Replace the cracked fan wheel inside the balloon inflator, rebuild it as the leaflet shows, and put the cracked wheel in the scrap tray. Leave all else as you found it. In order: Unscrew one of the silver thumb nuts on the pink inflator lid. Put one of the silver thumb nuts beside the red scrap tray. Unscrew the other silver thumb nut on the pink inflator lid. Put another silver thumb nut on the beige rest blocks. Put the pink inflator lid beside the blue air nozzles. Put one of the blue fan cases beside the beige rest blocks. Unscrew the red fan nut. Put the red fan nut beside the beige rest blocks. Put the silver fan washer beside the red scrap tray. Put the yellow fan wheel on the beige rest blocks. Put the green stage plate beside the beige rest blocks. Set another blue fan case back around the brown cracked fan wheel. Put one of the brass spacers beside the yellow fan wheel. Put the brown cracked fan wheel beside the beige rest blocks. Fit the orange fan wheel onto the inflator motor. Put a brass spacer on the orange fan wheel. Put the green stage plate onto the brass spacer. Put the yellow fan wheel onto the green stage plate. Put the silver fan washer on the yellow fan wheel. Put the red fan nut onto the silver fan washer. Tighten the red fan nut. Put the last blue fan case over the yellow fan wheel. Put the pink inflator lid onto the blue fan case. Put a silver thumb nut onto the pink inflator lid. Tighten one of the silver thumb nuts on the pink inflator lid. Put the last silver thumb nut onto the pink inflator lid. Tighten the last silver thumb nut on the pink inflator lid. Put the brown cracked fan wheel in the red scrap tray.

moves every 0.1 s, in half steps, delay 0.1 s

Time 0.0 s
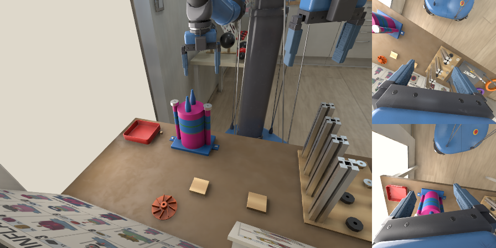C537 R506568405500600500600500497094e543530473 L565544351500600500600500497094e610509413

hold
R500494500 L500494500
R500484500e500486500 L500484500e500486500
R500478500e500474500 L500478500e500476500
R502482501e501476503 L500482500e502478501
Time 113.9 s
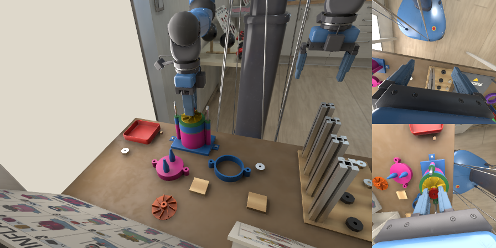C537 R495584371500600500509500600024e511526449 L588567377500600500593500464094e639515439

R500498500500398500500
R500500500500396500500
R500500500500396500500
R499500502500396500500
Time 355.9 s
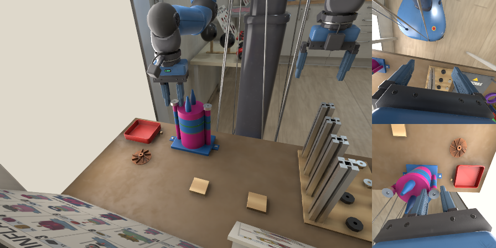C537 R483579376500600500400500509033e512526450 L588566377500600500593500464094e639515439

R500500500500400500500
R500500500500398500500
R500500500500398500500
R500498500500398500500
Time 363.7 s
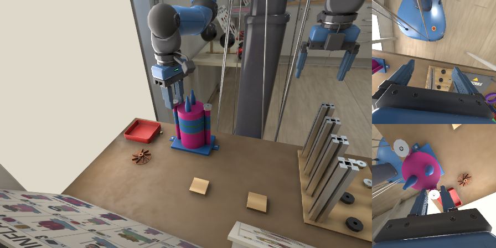C537 R483579376500600500433500425034e512526450 L588566377500600500593500464094e639515439

hold
R500492500
R500484500
R500476500
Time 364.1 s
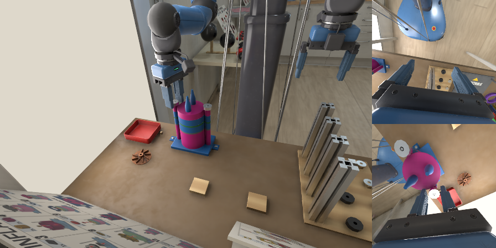C537 R483578376500600500433500426034e512526450 L588566377500600500593500464094e639515439

R500470500500496500492
R495476496500478500500
R489486494500456500500
R482496490500430500500
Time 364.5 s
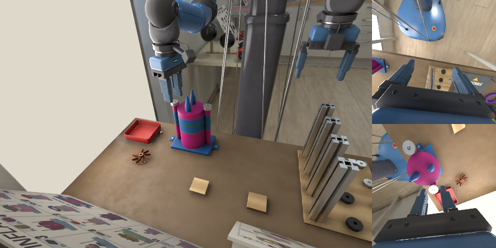C537 R482573375500600500447500415026e512526448 L588566377500600500593500464094e639515439

R475502485500408500500
R468508481500400500500
R463514479500398500500
R461520479500398500500
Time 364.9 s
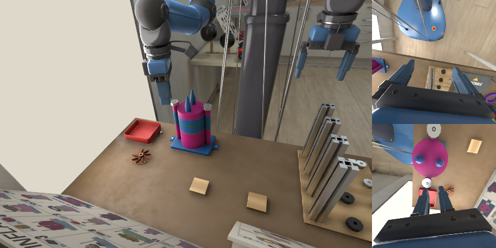C537 R475575371500600500517500401026e510526443 L588566377500600500593500464094e639515439

R460526476500398500500
R460530476500398500500
R459532478499398502500
R461534479499398502500
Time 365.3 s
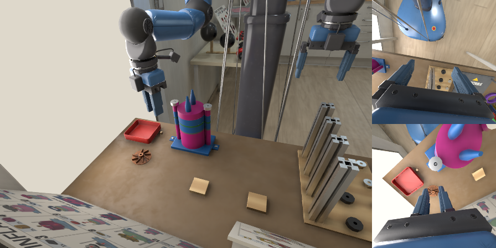C537 R466581366501600500581499442026e505526435 L588566377500600500593500464094e639515439

R463536479499398502500
R465538480499398502500
R466540482500398500500
R470544484500398500500
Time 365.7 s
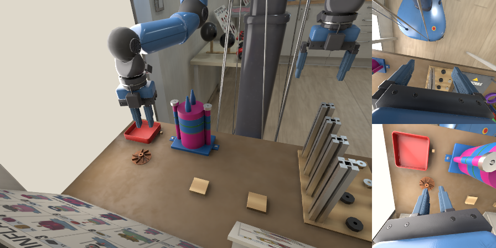C537 R458590361501600500599499516026e501525428 L588566377500600500593500464094e639515439

R473546485499398502500
R477546486499398502500
R481548487500400500500
R485546493500418500500
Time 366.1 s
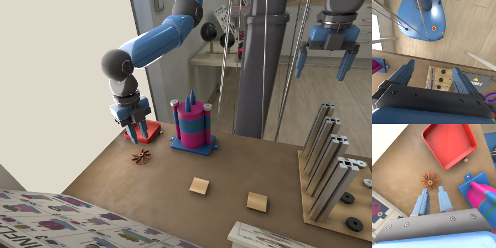C537 R453601358500600501560499580026e496523422 L588566377500600500593500464094e639515439

R491540495497442501500
R495534496497470501500
R496528499
R498518499500500500500
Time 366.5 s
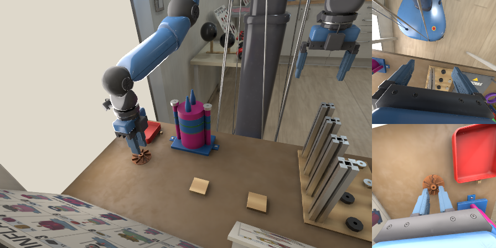C537 R451609357500600500536500593026e494522419 L588566377500600500593500464094e639515439

R500512500
R500506500
R500502500
hold
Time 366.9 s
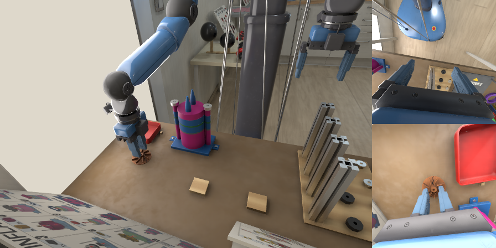C537 R451611357500600500536500593026e493521418 L588566377500600500593500464094e639515439

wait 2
R500510500
R499520502
R500516500
R500508500
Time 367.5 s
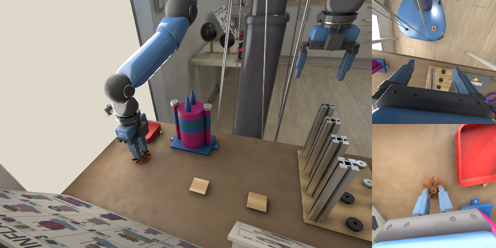C537 R451613358500600500536500593026e492521417 L588566377500600500593500464094e639515439

R500504500
hold
R500500500
R500500500500500500487
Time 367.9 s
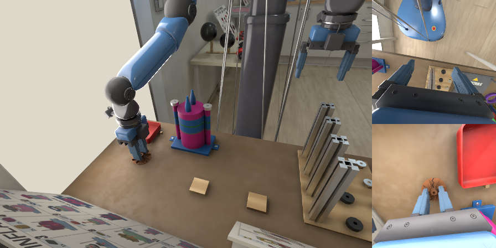C537 R451614357500600500536500593026e492521417 L588566377500600500593500464094e639515439

hold
hold
hold
hold
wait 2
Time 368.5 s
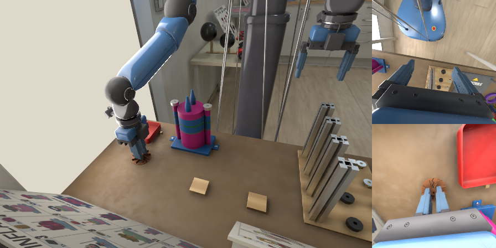C537 R451614357500600500536500593015e492521417 L588566377500600500593500464094e639515439

R500500500500500500497
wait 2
R502486501
R501468504
R497454520
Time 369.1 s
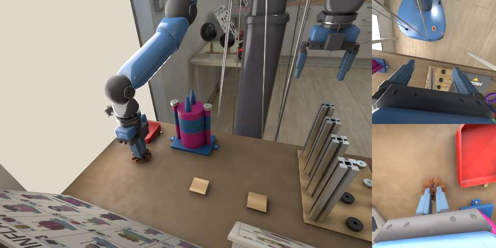C537 R451611358500600500536500593015e493522419 L588566377500600500593500464094e639515439

R494450544
R491462573
R487476595
R486494601
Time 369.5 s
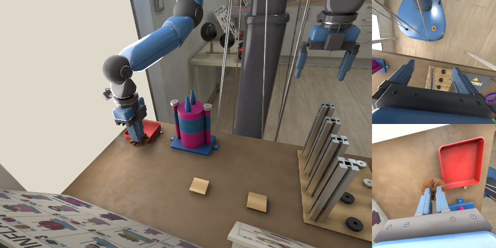C537 R449602372500600500536500593015e500525431 L588566377500600500593500464094e639515439

R486506592
R492512569
R494514542
R496510520
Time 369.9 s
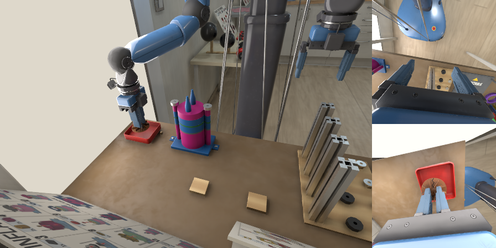C537 R447604387500600499536500593015e505526439 L588566377500600500593500464094e638515439

hold
hold
hold
hold
R502516501
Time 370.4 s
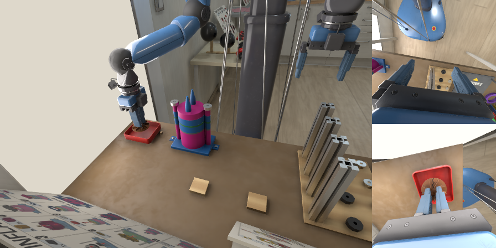C537 R447605388500600500536500593015e505526439 L588566377500600500593500464094e639515439

R502532501
R500534500
R500526500
R500518500
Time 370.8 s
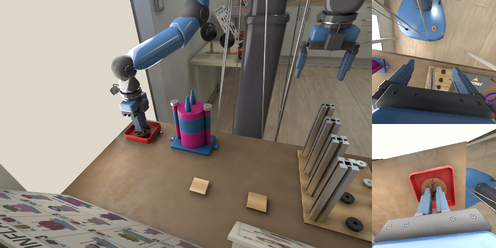C537 R447612388500600500536500593015e504526437 L588566377500600500593500464094e639515439

R500512500500500500510
hold
hold
hold
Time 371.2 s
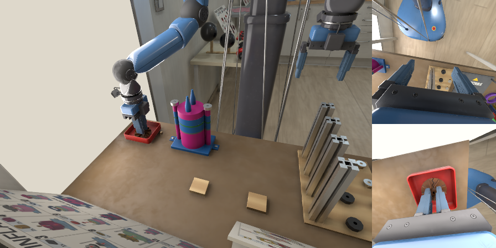C537 R447613388500600500536500593016e503526437 L588566377500600500593500464094e639515439

hold
hold
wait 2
R500486500
R500468500500500500540
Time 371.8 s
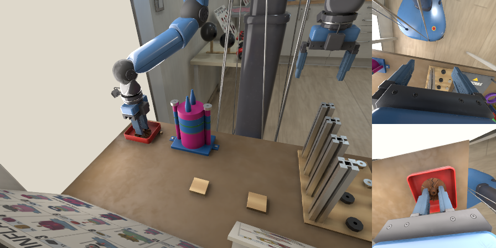C537 R447613388500600500536500593025e504526437 L588566377500600500593500464094e639515439

R500450500500500500540
R500436500500500500540
R500426500500500500540
R500418500500500500540
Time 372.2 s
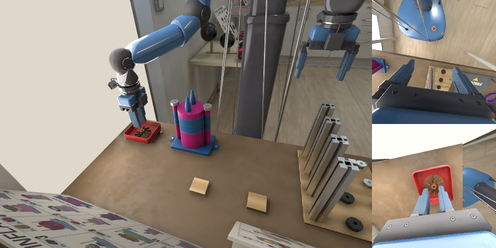C537 R447601388500600500536500593032e506526440 L588566377500600500593500464094e639515439

R500416500500500500540
R500420500501500498540
R500424500
R500432500
